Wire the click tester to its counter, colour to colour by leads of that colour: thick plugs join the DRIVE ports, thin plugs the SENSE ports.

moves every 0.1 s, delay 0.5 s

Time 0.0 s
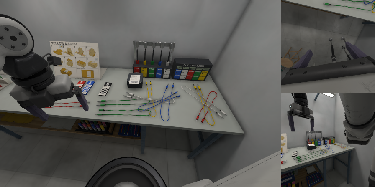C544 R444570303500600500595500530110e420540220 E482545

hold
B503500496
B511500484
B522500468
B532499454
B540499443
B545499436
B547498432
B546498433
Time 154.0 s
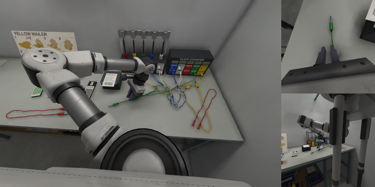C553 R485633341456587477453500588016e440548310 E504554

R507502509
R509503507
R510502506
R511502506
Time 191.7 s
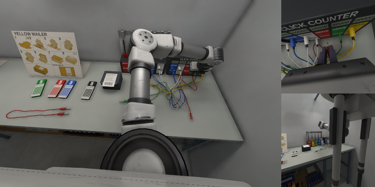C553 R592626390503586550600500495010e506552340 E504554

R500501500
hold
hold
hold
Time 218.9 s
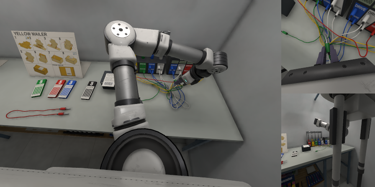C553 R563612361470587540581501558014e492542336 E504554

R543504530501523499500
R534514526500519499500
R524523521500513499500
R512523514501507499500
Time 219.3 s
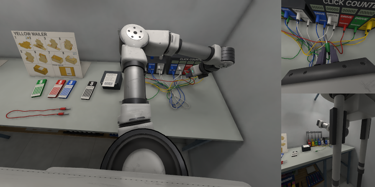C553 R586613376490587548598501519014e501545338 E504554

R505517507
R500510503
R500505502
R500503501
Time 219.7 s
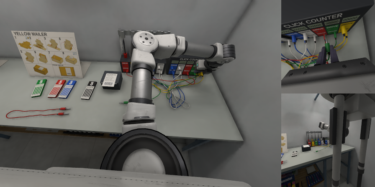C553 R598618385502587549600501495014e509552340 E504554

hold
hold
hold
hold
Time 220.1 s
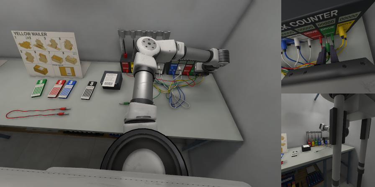C553 R599623387503586550600500493014e510555341 E504554

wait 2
R500500505499500500500
R501500510
R502500511
R501500510
R501499512
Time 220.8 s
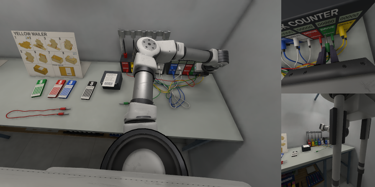C553 R599624387503586550600500493014e510555341 E504554

R501500514
R501500516
R501500517
R501501519503500499500
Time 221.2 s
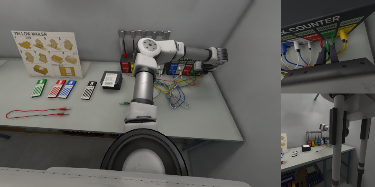C553 R600624391503587549600500493014e511556341 E504554

R501501519505500499500
R501501516
hold
hold
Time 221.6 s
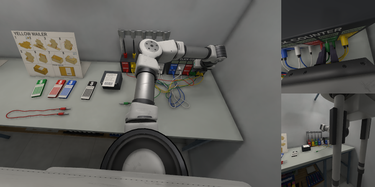C552 R600624396503588548600500493014e513558341 E504554

hold
R500500507502500499500
R500500501501500499500
R500500500
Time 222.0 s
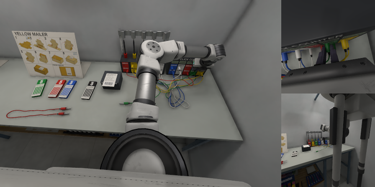C552 R600624398503587549600501493014e514558342 E504554

R500500500
hold
hold
R500500500500500500510
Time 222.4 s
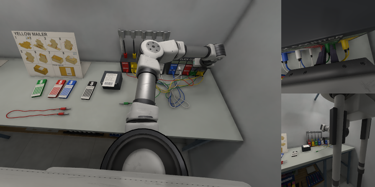C553 R600624397503587549600500493014e513558341 E504554

hold
hold
hold
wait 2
R499494497
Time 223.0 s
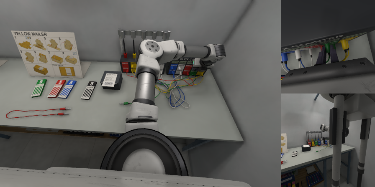C553 R600624397503587549600500493014e513558341 E504554

R498485492
R491477486500496500500
R478474479500490500500e481482497
R464480475500485500500
R453490476500480500500
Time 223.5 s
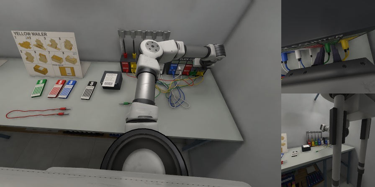C553 R600623397503587549600500493024e512557341 E504554

R448498478499477501500
R447501478499476501500
R447501477500476500500
R446501476500476500500
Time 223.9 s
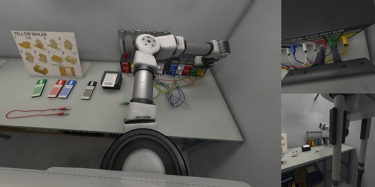C553 R591614388497587549600499506024e505550340 E504554

R446500476499476501500
R447500477499476501500
R447501477499476500500
R447501476500476500500e468498487
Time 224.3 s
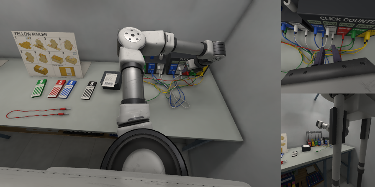C553 R571613380483587546594500535024e491545337 E504554

R447500475500476501500
R448500475499476501500
R448500475499475500500
R448501475499475500500
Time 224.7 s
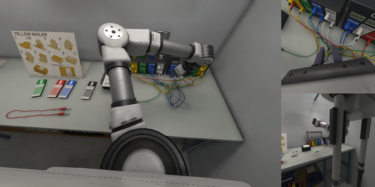C553 R548613370468587538576500565024e478541332 E504554

R449501475499476501500
R449501475500477501500
R451505476500478500500
R454514477499481500500
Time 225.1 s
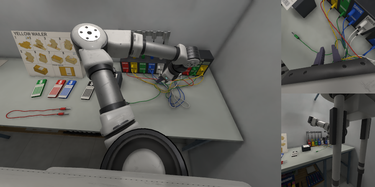C553 R526613359457587524548499588024e463539325 E504554

R460524480499486500500
R467533484500491500500
R477532489500495500500
R486525493
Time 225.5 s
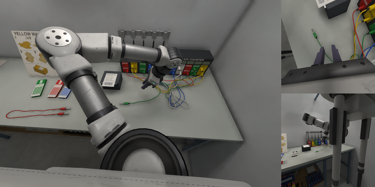C553 R503613349451587508515499599024e448537312 E504554

R493515496
R497507499
R499502500
R500501500
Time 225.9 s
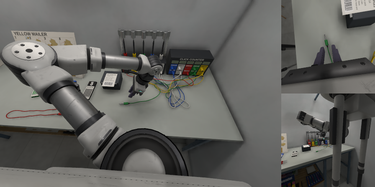C553 R486625341450587498495500600024e438542305 E504554

hold
hold
hold
hold
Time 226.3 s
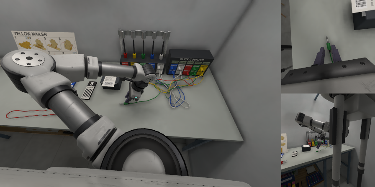C553 R483631340450587497495500600024e437544304 E504554

R498508500
R496516500
R497520500
R499520500
R500517500
R500512500
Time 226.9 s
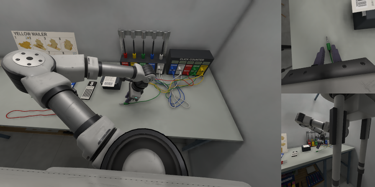C553 R483632340450587497495500600024e437545305 E504554

R500506500
hold
R500501500500500500476
hold
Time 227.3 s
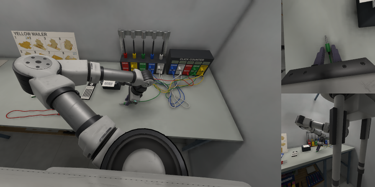C553 R482641340450587497495500600024e437550307 E504554

hold
hold
hold
hold
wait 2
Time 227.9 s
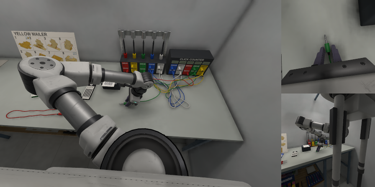C553 R482642340450586497495500600024e437551307 E504554

R500490500e496497495
R500478500
R499465499
R499456501500501500500
R501453508500507500500
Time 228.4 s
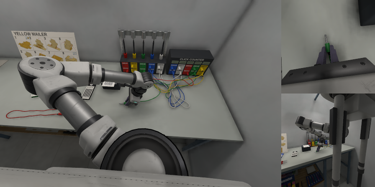C553 R482642340450586498495500600013e437551307 E504554

R504456515500514501500
R508469524500522501500e501496498
R511484532500528500500e496514504
R513495535501531500500e498514506
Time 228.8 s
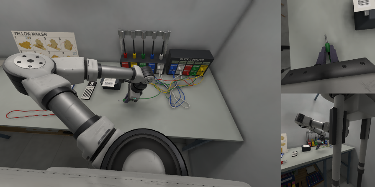C553 R482628340451587498495500600013e436543302 E504554

R514499535501532500500e500507504
R514500534501532500500e499505501
R514500534501532500500e498506500
R514500534501532500500
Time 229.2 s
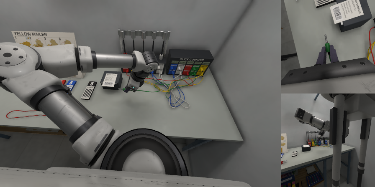C553 R486613351453587515532500595013e436540300 E504554

R515500533501532500500
R515500532501532500500
R516500532500532500500
R516502532500532500500
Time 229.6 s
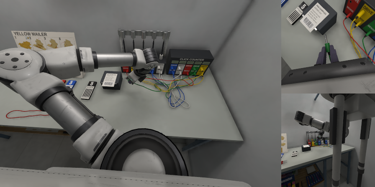C553 R491613364463587534568500574013e436542301 E504554

R516505532501531499500
R513514528501525499500
R510524523501518500500
R506524516500510500500
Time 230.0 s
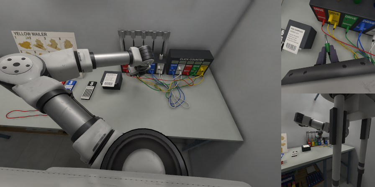C553 R499613381485587548596501528013e434546301 E504554

R502517508500504500500
R500509503
R500505501
hold
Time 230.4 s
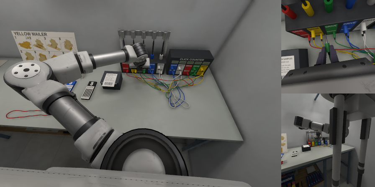C553 R504620391501586550600500497013e434553304 E504554

hold
hold
hold
R500501500
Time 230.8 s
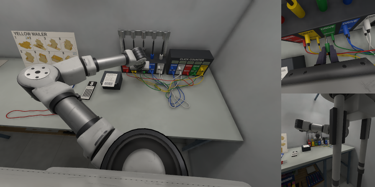C553 R504625393503586550600500493013e434557306 E504554

hold
R500500500
hold
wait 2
R501499505
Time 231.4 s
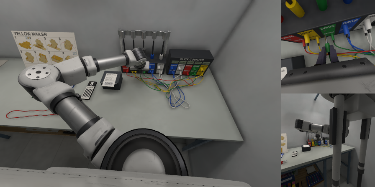C553 R504625393503586550600500493013e434557306 E504554

R502498510499500500500
R502499512
R501499511
R500500512
R501500514e504507507
R501500515501500500500e504508507
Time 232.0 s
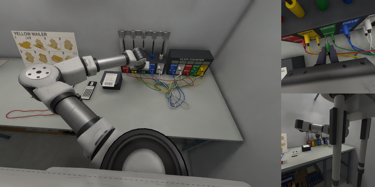C553 R505625395503587550600500493013e436557307 E504554

R501500517502500500500e505505507
R501500519503500500500e506502507
R501500519504500500500
R500500516
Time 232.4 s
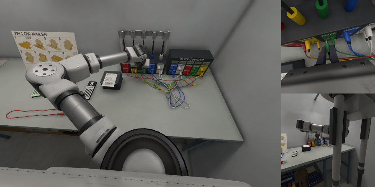C553 R505624400503587549600500493013e438558310 E504554

R500500515505500499500
hold
hold
hold
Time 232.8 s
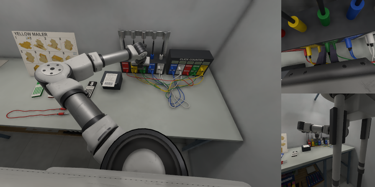C552 R506624404503587549600500493013e440559313 E504554

R500500505501500500500
R500500500500500500500
R500500499
hold
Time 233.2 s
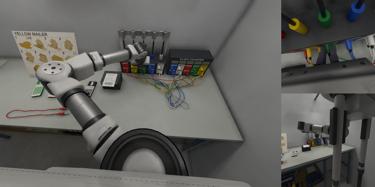C552 R506624406503587550600500493013e440559313 E504554

hold
R500500500500501500510
hold
hold
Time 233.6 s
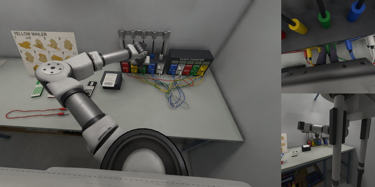C553 R506624405503587550600500493013e440559312 E504554

hold
hold
hold
R499495497
R499485492500499500500
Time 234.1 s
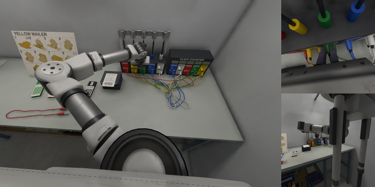C553 R506624405504587550600500493013e439559312 E504554

R492477485499492500500
R482475478499482500500
R470481474500470500500
R461491474500460500500
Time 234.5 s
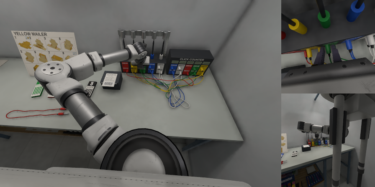C553 R506624405504587550600500493023e439558312 E504554

R457499474499454500500
R456501474499452500500e501492498
R456501473499452500500e501496499
R456501472499452500500e500497498
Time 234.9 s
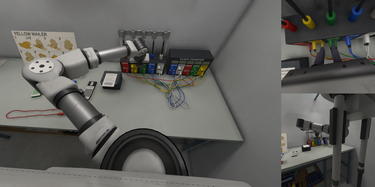C553 R500615397494587549599500512023e437550306 E504554

R457501471499452501500e499498498
R459501471499452501500
R460501471499453500500
R461500471499453500500
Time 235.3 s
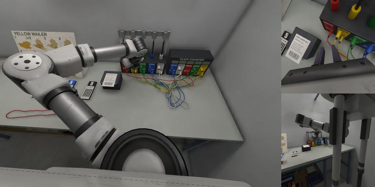C553 R482613386465587535570499571023e436546304 E504554

R462500471499453500500
R464500471499453500500
R465501471499453501500e493495485
R466501472500453501500e493494484
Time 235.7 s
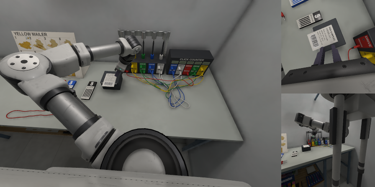C553 R461614372451587499497500600023e435546302 E504554

R467499474500453500500e490500481
R467499474500453500500
R467500475499453500500
R467500476499453500500
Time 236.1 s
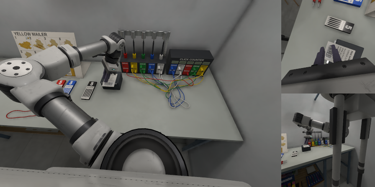C553 R447614360461587469439501579023e431546297 E504554

R468500478500453500500
R468500479500453500500
R467500479499454500500
R466501480499454500500
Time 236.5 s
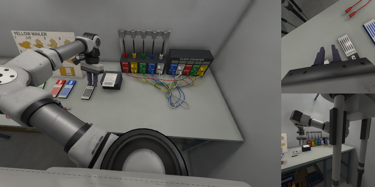C553 R432613349490587451402500519023e426547287 E504554

R466501481500453500500
R465500482500453500500
R464504482500456500500
R463513482500460500500
